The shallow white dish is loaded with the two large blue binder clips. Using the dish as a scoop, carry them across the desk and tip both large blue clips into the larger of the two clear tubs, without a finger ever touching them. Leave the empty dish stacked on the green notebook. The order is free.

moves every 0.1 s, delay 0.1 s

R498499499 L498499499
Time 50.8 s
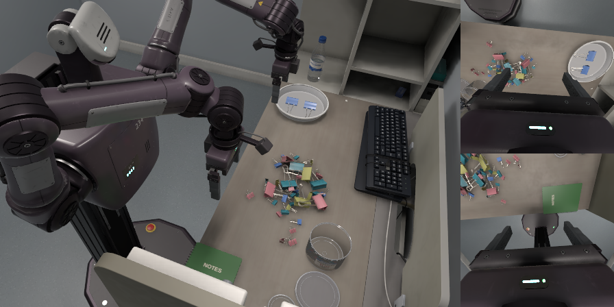C548 R499666374500600500463500407110e427580334 L544680475500600500537500593110e473599500

R499498499 L499498499
R499495500e502496501 L499494500e502495499
R498490500e502491501 L498490500e502490499
R498486500e502486501 L498485500e502486500
R498482499e502482501 L498482499e502483500
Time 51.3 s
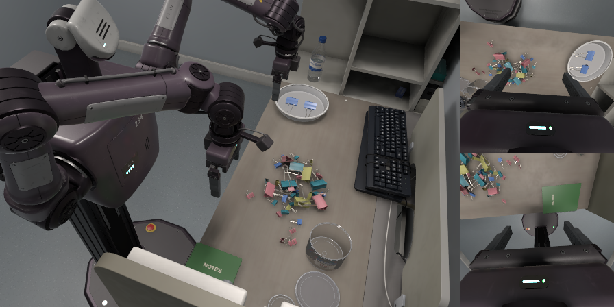C548 R499663374500600500463500407110e427578334 L544677475500600500537500593110e472597500

R499479499e502480501 L499478499e502479499
R499475499e501479502 L499474499e501478497
R498474499e500480502 L499474500e501478497
R498478499e501480501 L498477500e501480498
R499481500e502481501 L498480499e502481499
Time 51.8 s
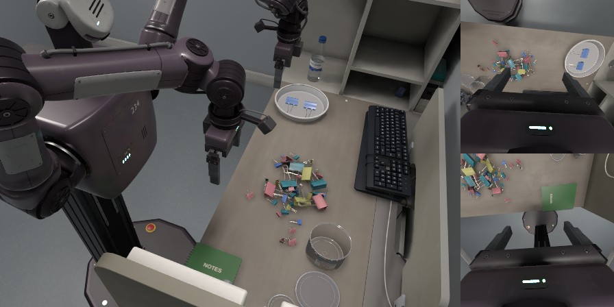C548 R499650374500600500463500407110e427567335 L544664475500600500537500593110e472586499

R499480500e502481502 L498480499e502481499
R499481499e502481501 L498481499e502481499
R498480499e502481501 L499480499e502480499
R498480499e502481500 L499480499e502480499
R498481500e502481501 L498480499e502481500
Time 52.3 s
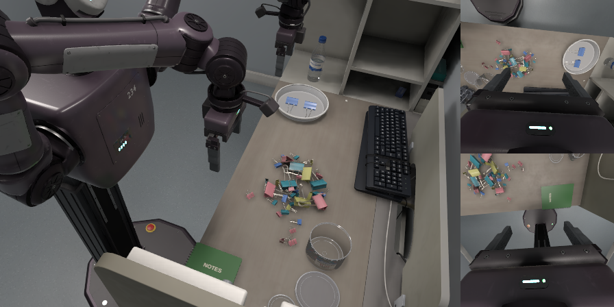C548 R499639374500600500463500407110e427556335 L544653475500600500537500593110e472575499

R498480500e502481501 L498479500e502481499
R498480499e502481501 L498479500e502481499
R499481499e502481501 L498480500e502481499
R499482499e503481501 L498482499e503481499
R498480499e502480501 L499480499e503480499
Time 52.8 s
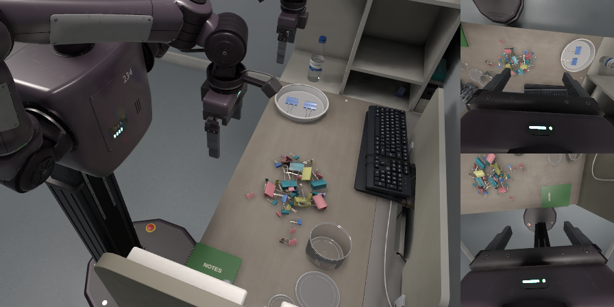C548 R500628374500600500463500407110e427546335 L544642475500600500537500593110e472564499

R498479499e502480501 L499478499e502480499
R498479500e502480501 L498478499e502480499
R498479500e502480501 L498479499e502480499
R498480499e502480501 L498480500e502480499
R498480499e502481501 L498480500e502480499
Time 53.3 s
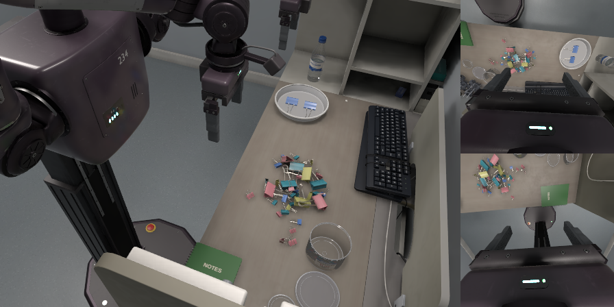C548 R499617374500600500463500407110e427534335 L544631475500600500537500593110e472553499

R499479499e502481501 L498479499e502480499
R499480499e503481501 L498480499e503480499
R498481499e503480501 L498480499e503480499
R498481500e503480501 L499480499e503480499
R498482500e503481501 L499482499e503481500
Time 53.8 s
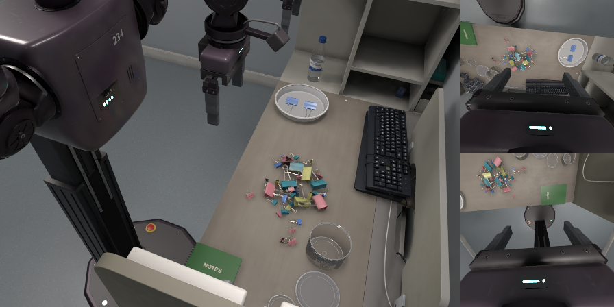C548 R500606374500600500463500407110e427523334 L544620475500600500537500593110e472541499

R498486499e504483500 L498486500e503484501
R498491499e504488500 L498490500e503489500
R498495499
hold
L498498499
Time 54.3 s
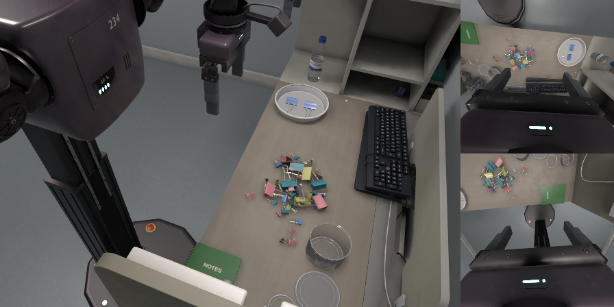C548 R499601374500600500463500407110e428515334 L544615475500600500537500593110e473534500

hold
hold
hold
L499499500
L501500503500501499500
L503503507499501498500
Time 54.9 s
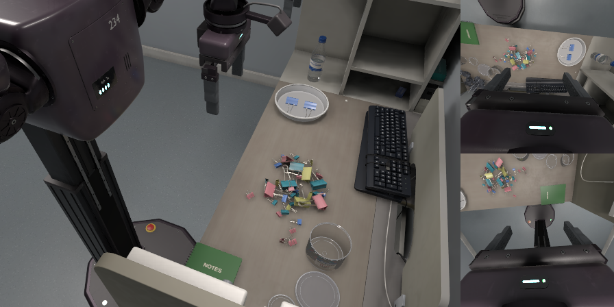C548 R499601374500600500463500407110e427515334 L544615475500600500537500593110e473534500

L505506511498502497500
L508510516497503496500e499506507
L510513521497504495500e498507508
L512517524497505494500e498511511
L513521528497505493500e498515514
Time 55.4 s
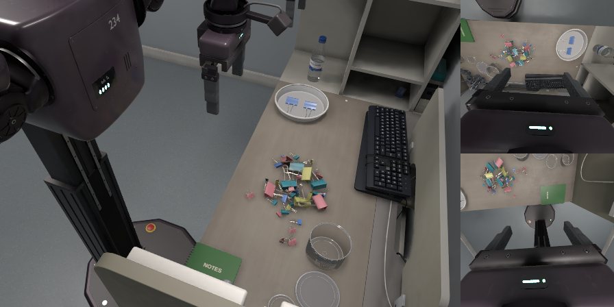C548 R499601374500600500463500407110e427515334 L549621484507600495543502590110e471538504

L513525531497505492500e497517515
L512529533498506491500
L511534535499507491500
L510539536500507491500
L507544535502508490500
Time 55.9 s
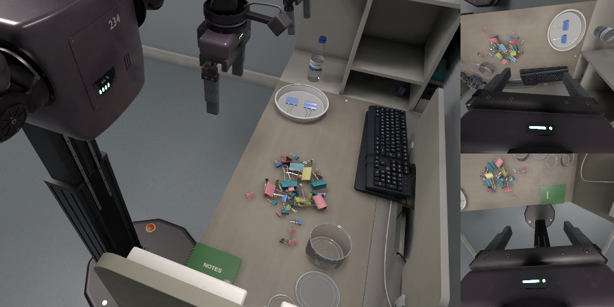C548 R499601374500600500463500407110e427515334 L557638503521597488553499585110e469548513

L505547534503508490500e499527514
L502550532504508491500e501529513
L500553529506509491500e504530511
L497554525508510492500e503531510
L495554522509510493500e504531508
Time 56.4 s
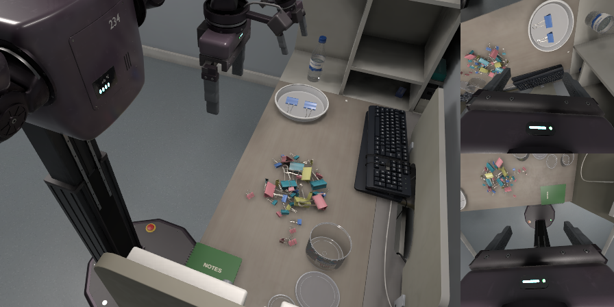C548 R499601374500600500463500407110e427515334 L560667521535593491565483574110e469562520

L494552518510510493500e505530506
L492549514510511494500e506529504
L491546511511512495500e509525501
L491542508512512495500e510524500
L492537506511511496500e510523499
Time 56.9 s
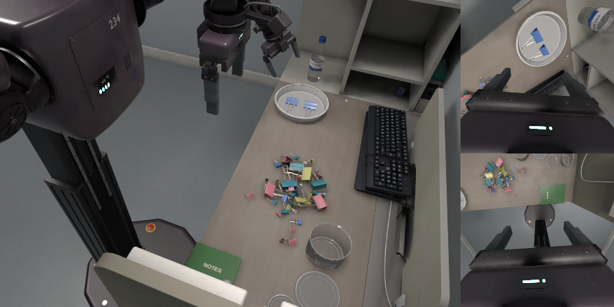C548 R499601374500600500463500407110e427516334 L557695530544590499576463553110e472577523

L494531503511511497500e510521498
L493528503511511497500e509519497
L495522502510510497500
L495518501508508498500
L497513499507507498500
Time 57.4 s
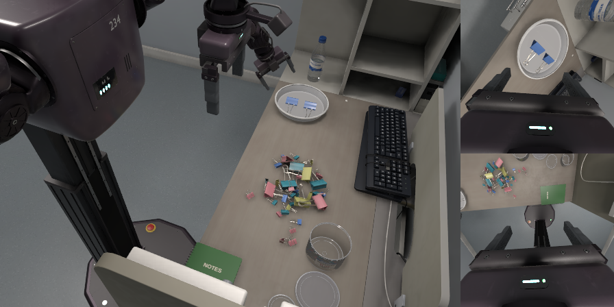C548 R499601374500600500463500407110e427516334 L554711532550586507582450528110e476588521

L498509500506506498500
L498506499504504499500
L498503500503503499500
L499501499
hold
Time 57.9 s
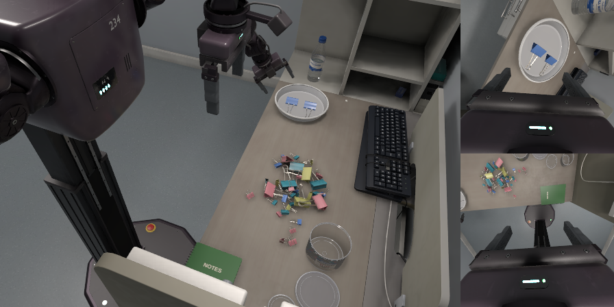C548 R499601374500600500463500407110e427516334 L554716532553584510583446516110e478592521

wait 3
L498498499
L497497499
hold
hold
L499500499500500500460
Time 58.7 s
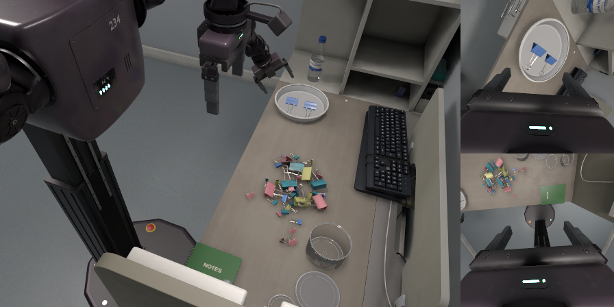C548 R499601374500600500463500407110e427516334 L553716532553584510583446516110e478591521

L499505500500500501460
L499510501500501502460
L499514502499502505460
L499517503499503507460
L499518503499503508460
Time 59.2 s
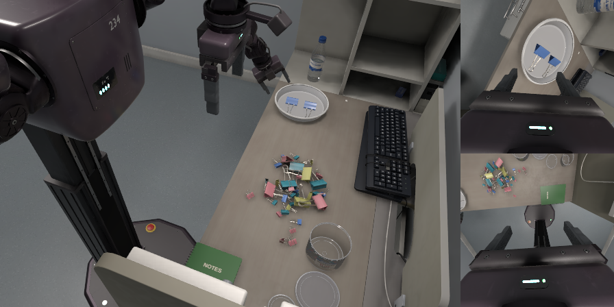C548 R499601374500600500463500407110e427516334 L553720532549587508585450515075e479595520

L498519502499503508460
L499518502499503508473
L499518502499503508500
L500518502499503508500
L500518501500503506500
